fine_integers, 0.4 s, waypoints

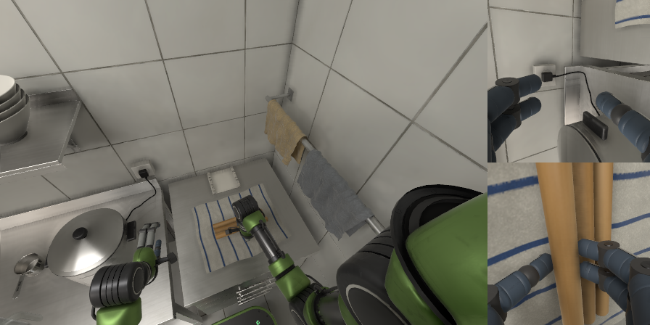R 468 -152 320, 44 0 -90, 90 0 44, 19, tips 0 -21 144, 12 15 146, -12 15 146. L 436 152 555, 88 -15 -46, -45 8 -89, 49, tips 0 34 145, 12 -33 147, -12 -33 147. Base. Head -20 48. Camera 106 -27 1183, 63 -23 -74, -34 -94 0
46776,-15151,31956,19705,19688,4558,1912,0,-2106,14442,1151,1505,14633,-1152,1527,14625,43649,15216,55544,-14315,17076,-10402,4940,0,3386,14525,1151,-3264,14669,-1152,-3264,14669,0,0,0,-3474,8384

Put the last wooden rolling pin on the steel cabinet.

46311,-15178,30195,20030,20009,4063,490,0,-1171,14112,1151,766,14361,-1152,938,14403,43647,15267,55604,-14314,17074,-10404,4954,0,3383,14510,1151,-3301,14674,-1152,-3301,14674,-90,3,0,-3475,8384
